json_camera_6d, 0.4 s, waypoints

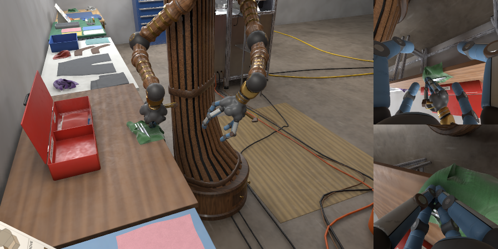R -179 -3 1442, -15 48 86, -45 74 -50, 0, tips 0 -10 184, 9 0 183, -1 9 183, -11 -1 184. L 137 10 1288, -52 64 56, 38 76 -53, 119, tips 0 70 179, 70 0 179, 0 -69 179, -69 0 179. Base. Camera 1599, -3 -86 -51
{"right": {"position": [-0.179, -0.003, 1.442], "rotation": [0.881, 0.462, -0.101, -0.447, 0.743, -0.498], "gripper": 0.000, "thumb": [0.000, -0.010, 0.184], "index": [0.009, 0.000, 0.183], "middle": [-0.001, 0.009, 0.183], "ring": [-0.011, -0.001, 0.184]}, "left": {"position": [0.137, 0.010, 1.288], "rotation": [0.766, 0.064, 0.639, 0.376, 0.762, -0.527], "gripper": 0.119, "thumb": [0.000, 0.070, 0.179], "index": [0.070, 0.000, 0.179], "middle": [0.000, -0.069, 0.179], "ring": [-0.069, 0.000, 0.179]}, "base": [0.000, 0.000, 0.000]}

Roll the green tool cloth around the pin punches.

{"right": {"position": [-0.177, -0.009, 1.457], "rotation": [0.881, 0.462, -0.100, -0.447, 0.746, -0.494], "gripper": 0.000, "thumb": [0.000, 0.008, 0.175], "index": [-0.011, 0.000, 0.173], "middle": [0.000, -0.012, 0.173], "ring": [0.012, 0.000, 0.174]}, "left": {"position": [0.137, 0.009, 1.288], "rotation": [0.761, 0.060, 0.646, 0.383, 0.762, -0.522], "gripper": 0.119, "thumb": [0.000, 0.069, 0.179], "index": [0.069, 0.000, 0.179], "middle": [0.000, -0.070, 0.179], "ring": [-0.069, 0.000, 0.179]}, "base": [0.000, 0.000, 0.000]}
